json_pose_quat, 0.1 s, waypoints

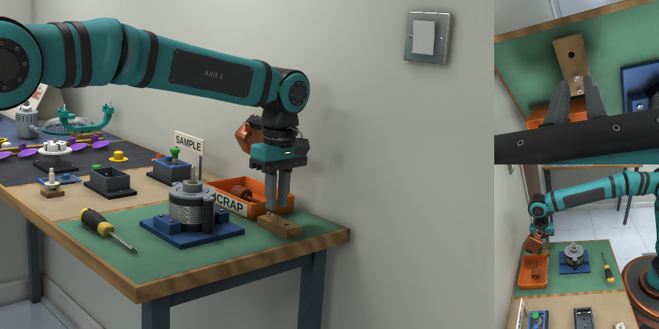R 774 -231 56, 0 -1 -100, -94 33 0, 20. Camera -278 -803 442, 83 51 -25, 53 -85 4
{"arm": {"position": [0.774, -0.231, 0.056], "rotation": [0.001, 0.578, -0.816, 0.003], "gripper": 0.020}}

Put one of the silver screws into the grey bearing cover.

{"arm": {"position": [0.775, -0.232, 0.037], "rotation": [-0.001, 0.577, -0.817, 0.000]}}
